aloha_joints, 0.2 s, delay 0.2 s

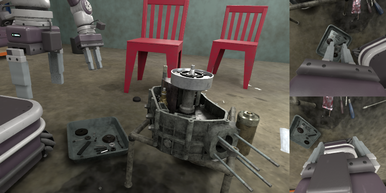R joints -20 20 34 96 0 31 20, 408 -65 415, 0 0 -100, 0 -100 0, 94. L joints 32 -13 83 84 52 25 -116, 362 292 379, 31 -19 -93, -58 -81 -3, 26. Torso joints 217. Camera 708 -422 559, -18 92 -36, 98 21 5
[0.562, -0.229, 1.452, 1.470, 0.909, 0.432, -2.023, 0.27, -0.341, 0.347, 0.595, 1.669, -0.001, 0.534, 0.343, 1.00, 0.217]

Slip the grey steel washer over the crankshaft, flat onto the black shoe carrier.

[0.405, -0.207, 1.086, 1.634, 0.709, 0.463, -1.517, 0.22, -0.341, 0.346, 0.595, 1.670, -0.001, 0.532, 0.342, 1.00, 0.217]
